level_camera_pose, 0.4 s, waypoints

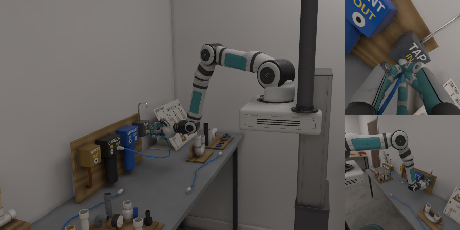R -131 512 1881, -87 22 44, 46 8 88, 1, tips 0 -9 144, 9 -3 145, 5 7 145, -6 6 145, -10 -4 145. Base. Camera 711, -1 22 98, 100 4 0
R467628720413522544546508588001t500500500i500500500m500500500r500500500l500500500 B500500500

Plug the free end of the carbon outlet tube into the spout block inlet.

R463628722413522543546508589045t500530474i459514456m475464454r526466454l541514455 B499500499
